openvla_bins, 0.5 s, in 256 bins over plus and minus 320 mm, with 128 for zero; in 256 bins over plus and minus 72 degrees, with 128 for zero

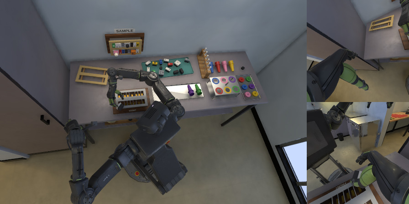R -251 -1 1325, 44 66 60, -54 73 -41, 58, tips 15 10 124, 23 83 125, 7 83 125, -10 40 66, -21 39 59. L -438 164 1061, -11 42 90, 63 73 -27, 96, tips 15 12 123, 21 -106 124, 4 -106 125, -13 -107 122, -28 -104 102. Base. Camera 1377, 11 -42 -90

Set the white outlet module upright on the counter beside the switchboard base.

127 131 133 128 128 128 154 128 128 128 128 128 128 128 128 128 128 128 128 128 128 128 129 128 128 128 128 128 255 128 128 128 128 128 128 128 128 128 128 128 128 128 128 128 128 128 128
